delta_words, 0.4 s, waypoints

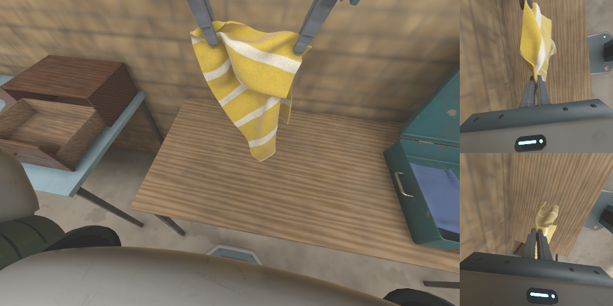R 154 176 412, -12 95 28, -16 26 -95, 6. L -39 175 448, 30 93 20, -17 26 -95, 7. Base. Head 10 55. Camera 707, 0 82 57, 100 0 0

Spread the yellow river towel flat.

R right 0 open 2 L right 0 tipaway 0 close 1 B500500500
